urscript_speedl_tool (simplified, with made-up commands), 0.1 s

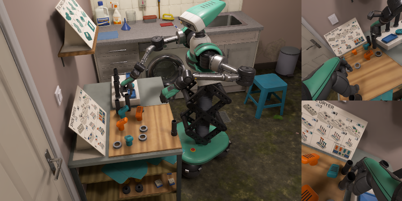R -224 979 1439, 0 97 -24, -100 0 -1, 16, tips 15 25 124, 15 68 125, 6 44 72, -10 40 65, -22 39 58. L 52 887 1226, -3 98 20, 99 0 12, 29, tips 15 -16 125, 15 -77 126, 7 -44 74, -10 -41 66, -21 -39 59. Base. Camera 1118, -3 58 81, 100 6 0

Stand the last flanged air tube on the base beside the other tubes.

right: speedl(in_tool([0.017, -0.005, -0.097, 0.00, 0.00, 0.00]), a=5)
right: rq_move(254)
right: set_thumb([0.000, 0.000, 0.000])
right: set_index([0.000, 0.000, 0.000])
right: set_middle([0.000, 0.001, -0.018])
right: set_ring([0.000, 0.000, -0.017])
right: set_little([0.000, 0.000, 0.000])
left: speedl(in_tool([0.000, 0.000, 0.000, 0.00, 0.00, 0.00]), a=5)
left: rq_move(177)
left: set_thumb([0.000, 0.000, 0.000])
left: set_index([0.000, 0.000, 0.000])
left: set_middle([0.000, 0.000, 0.000])
left: set_ring([0.000, 0.000, 0.000])
left: set_little([0.000, 0.000, 0.000])
set_base([0.000, 0.000, 0.00])
